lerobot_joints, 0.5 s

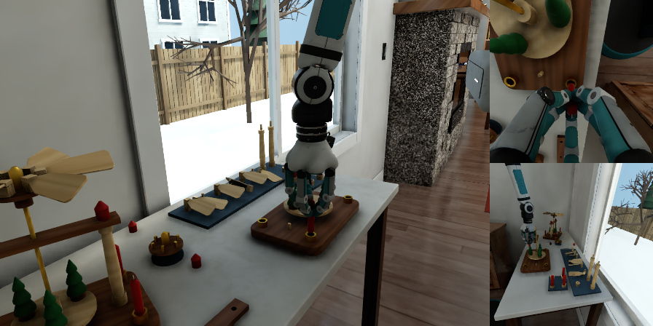R joints -27 43 122 1 15 -94, 429 186 103, 0 0 -100, -50 87 0, 9, tips 0 -11 147, 12 -4 147, 7 10 147, -7 10 146, -11 -3 147. Torso joints 774. Base. Camera 233 820 423, 46 -83 -31, -88 -46 -5
{"j1.pos": -26.6, "j2.pos": 42.6, "j3.pos": 122.2, "j4.pos": 0.8, "j5.pos": 15.3, "j6.pos": -93.9, "grip.pos": 5, "thumb_x.pos": 0.0, "thumb_y.pos": -11.4, "thumb_z.pos": 146.5, "index_x.pos": 11.6, "index_y.pos": -3.8, "index_z.pos": 146.7, "middle_x.pos": 7.4, "middle_y.pos": 10.3, "middle_z.pos": 146.7, "ring_x.pos": -7.5, "ring_y.pos": 10.4, "ring_z.pos": 146.4, "little_x.pos": -11.4, "little_y.pos": -3.4, "little_z.pos": 146.7, "t1.pos": 774.5, "forward.pos": 0.0, "left.pos": 0.0, "turn_left.pos": 0.0}

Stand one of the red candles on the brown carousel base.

{"j1.pos": -26.5, "j2.pos": 46.1, "j3.pos": 120.6, "j4.pos": 0.9, "j5.pos": 13.2, "j6.pos": -94.1, "grip.pos": 0, "thumb_x.pos": 0.0, "thumb_y.pos": -0.4, "thumb_z.pos": 140.0, "index_x.pos": -4.6, "index_y.pos": 0.9, "index_z.pos": 136.3, "middle_x.pos": -2.1, "middle_y.pos": -3.3, "middle_z.pos": 137.0, "ring_x.pos": 1.4, "ring_y.pos": -2.3, "ring_z.pos": 137.0, "little_x.pos": 4.1, "little_y.pos": 2.1, "little_z.pos": 136.3, "t1.pos": 774.5, "forward.pos": 0.0, "left.pos": 0.0, "turn_left.pos": 0.0}
